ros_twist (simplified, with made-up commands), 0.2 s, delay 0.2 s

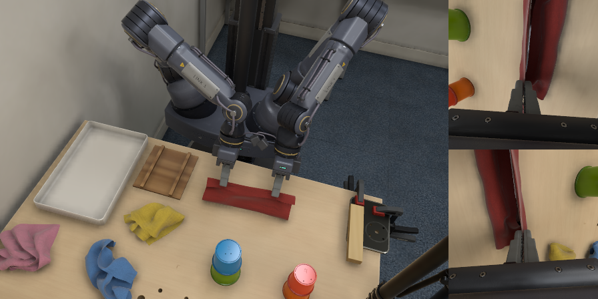R 413 83 77, 40 2 -92, 91 6 40, 2. L 399 231 80, 40 2 -92, -91 -6 -40, 2. Base. Camera 1049 234 988, -63 -16 -76, -31 95 6

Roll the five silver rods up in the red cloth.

right_twist: {linear: {x: -0.051, y: -0.001, z: -0.041}, angular: {x: 0.00, y: -0.22, z: 0.00}}
right_gripper: {position: 0.003}
left_twist: {linear: {x: -0.052, y: -0.001, z: -0.042}, angular: {x: 0.02, y: -0.23, z: 0.00}}
left_gripper: {position: 0.003}
cmd_vel: {linear: {x: 0.000, y: 0.000}, angular: {z: 0.00}}
